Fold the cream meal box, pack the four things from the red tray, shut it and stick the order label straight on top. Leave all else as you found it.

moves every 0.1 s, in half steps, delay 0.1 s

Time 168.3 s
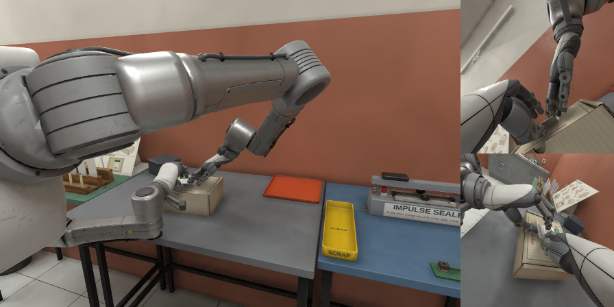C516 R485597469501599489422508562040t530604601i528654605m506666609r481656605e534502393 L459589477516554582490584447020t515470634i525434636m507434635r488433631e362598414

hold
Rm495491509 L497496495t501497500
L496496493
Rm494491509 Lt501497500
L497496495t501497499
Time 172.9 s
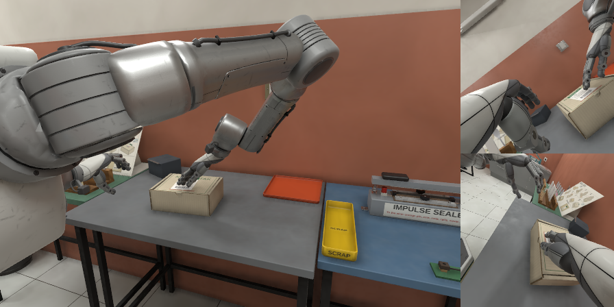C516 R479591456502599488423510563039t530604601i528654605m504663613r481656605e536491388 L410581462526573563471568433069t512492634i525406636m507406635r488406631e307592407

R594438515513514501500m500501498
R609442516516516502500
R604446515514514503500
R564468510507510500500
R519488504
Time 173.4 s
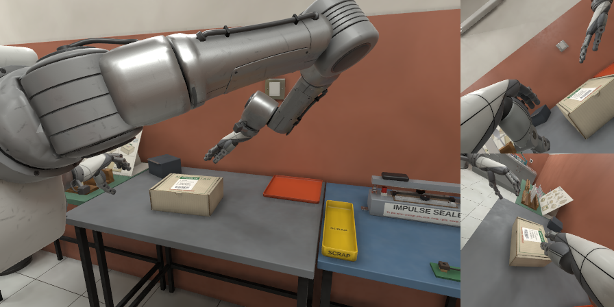C516 R503574460499600499431500572039t530604601i528654605m505665610r481656605e545486371 L411581462526573563471568433069t512492634i525406636m507406635r488406631e307592407

R498498501
hold
hold
hold
L499498496
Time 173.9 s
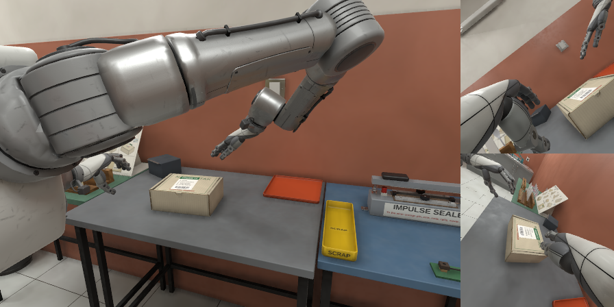C516 R505573461500600500432500573039t530604601i528654605m505665610r481656605e545486370 L410581462526573563471568433069t512492634i525406636m507406635r488406631e308592407

R498498497
hold
R499498498
hold
hold
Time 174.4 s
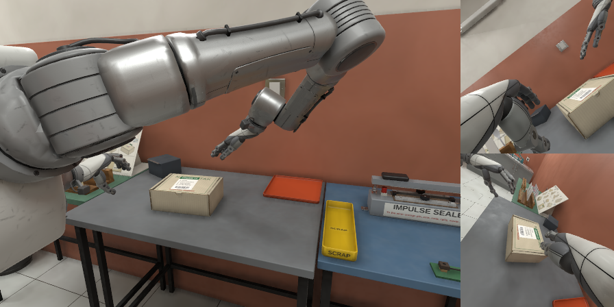C516 R506573461500600500432500573039t530604601i528654605m505665610r481656605e545486370 L411581462526573563471568433069t512492634i525406636m507406635r488406631e308592407

hold
hold
hold
hold
hold
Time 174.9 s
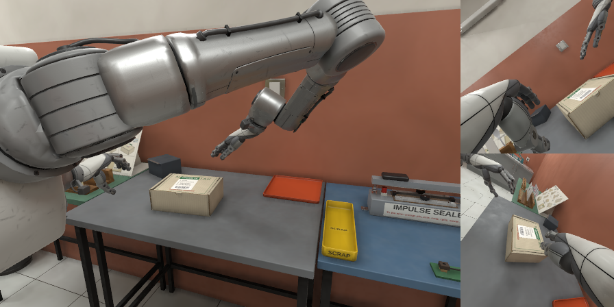C516 R506573461500600500432500573039t530604601i528654605m505665610r481656605e545486370 L411581462526573563471568433069t512492634i525406636m507406635r488406631e308592407

done
